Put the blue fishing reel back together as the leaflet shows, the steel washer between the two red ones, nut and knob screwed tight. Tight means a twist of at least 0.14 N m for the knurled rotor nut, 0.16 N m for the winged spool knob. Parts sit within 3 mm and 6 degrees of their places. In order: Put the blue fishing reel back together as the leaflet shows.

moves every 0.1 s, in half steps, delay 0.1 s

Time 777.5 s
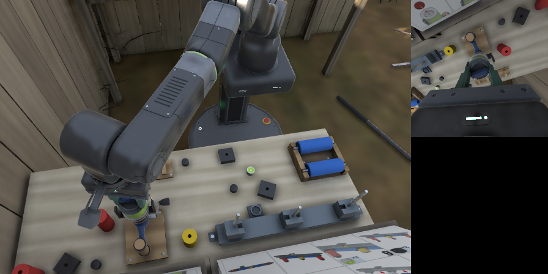C556 R462637307500600500401500511040e514568384

hold
hold
R502496502
R502484502500504500500
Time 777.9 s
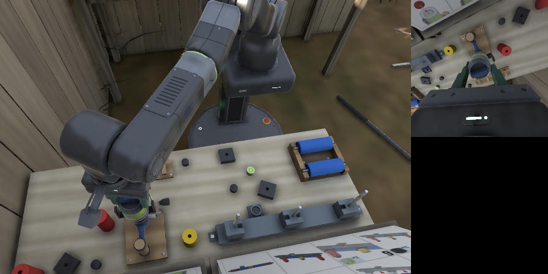C556 R462637307500600500401500511052e514568384

R504468504
R504458506496502500500
R506456510492500502513
R510458514484500502500
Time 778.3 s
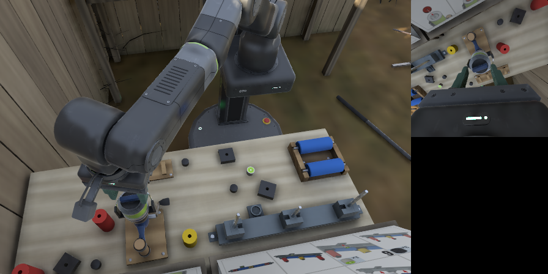C556 R462630308500600498401500513052e514567385

R514458518474500504532
R518458526468500504500
R522460530466500504524
R520464530468500506500
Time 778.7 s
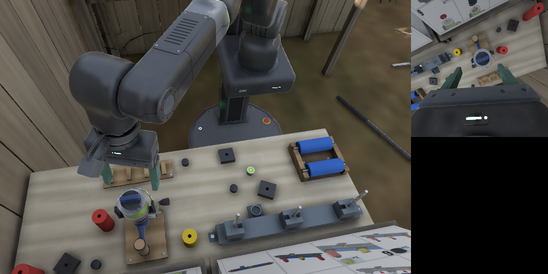C556 R465621312497597478401500513094e519551398

R518468528468500506508
R518472526470500504500
R514476524476500502500
R510484516484500502500
